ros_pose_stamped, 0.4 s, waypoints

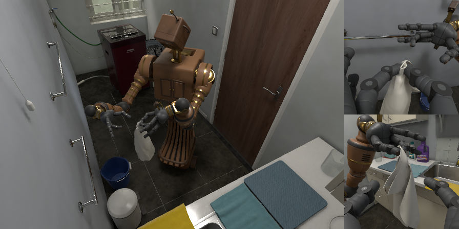R 650 -119 1228, 9 100 0, 100 -9 0, 70, tips 0 -44 145, 23 102 129, 0 43 147, -23 103 129. L 657 2 1261, 50 -80 -34, -85 -53 0, 0, tips 0 11 146, 23 -77 145, 0 -5 148, -23 -77 145. Camera 1315 394 1998, -70 -24 -67, -32 95 -1
right_pose: {position: {x: 0.6504, y: -0.1188, z: 1.2280}, orientation: {x: -0.522, y: -0.476, z: -0.523, w: 0.478}}
right_gripper: {position: 0.0695}
right_thumb: {thumb_x: 0.0000, thumb_y: -0.0445, thumb_z: 0.1448}
right_index: {index_x: 0.0230, index_y: 0.1025, index_z: 0.1292}
right_middle: {middle_x: 0.0000, middle_y: 0.0427, middle_z: 0.1465}
right_ring: {ring_x: -0.0230, ring_y: 0.1025, ring_z: 0.1292}
left_pose: {position: {x: 0.6573, y: 0.0016, z: 1.2606}, orientation: {x: 0.716, y: -0.397, z: 0.502, w: 0.278}}
left_gripper: {position: 0.0000}
left_thumb: {thumb_x: 0.0000, thumb_y: 0.0109, thumb_z: 0.1457}
left_index: {index_x: 0.0230, index_y: -0.0774, index_z: 0.1447}
left_middle: {middle_x: 0.0000, middle_y: -0.0052, middle_z: 0.1482}
left_ring: {ring_x: -0.0230, ring_y: -0.0774, ring_z: 0.1450}

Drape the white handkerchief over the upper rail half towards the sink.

right_pose: {position: {x: 0.6510, y: -0.1186, z: 1.2277}, orientation: {x: -0.521, y: -0.476, z: -0.522, w: 0.478}}
right_gripper: {position: 0.0699}
right_thumb: {thumb_x: 0.0000, thumb_y: -0.0442, thumb_z: 0.1452}
right_index: {index_x: 0.0230, index_y: 0.1023, index_z: 0.1293}
right_middle: {middle_x: 0.0000, middle_y: 0.0430, middle_z: 0.1465}
right_ring: {ring_x: -0.0230, ring_y: 0.1023, ring_z: 0.1293}
left_pose: {position: {x: 0.6580, y: 0.0021, z: 1.2603}, orientation: {x: 0.716, y: -0.397, z: 0.502, w: 0.278}}
left_gripper: {position: 0.0003}
left_thumb: {thumb_x: 0.0000, thumb_y: -0.0133, thumb_z: 0.1323}
left_index: {index_x: 0.0230, index_y: -0.0775, index_z: 0.1447}
left_middle: {middle_x: 0.0000, middle_y: 0.0316, middle_z: 0.1233}
left_ring: {ring_x: -0.0230, ring_y: -0.0781, ring_z: 0.1449}
